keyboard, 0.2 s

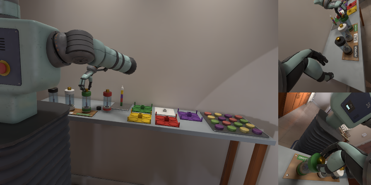R -307 237 938, 0 100 0, -53 0 -85, 27, tips 12 20 104, 20 59 105, 6 59 105. L -678 198 964, 0 100 0, -72 0 -70, 33, tips 13 -17 104, 20 -62 105, 6 -62 105. Base. Camera 1244, 2 24 97, 100 -8 0

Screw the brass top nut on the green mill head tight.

R> d1 L> x1
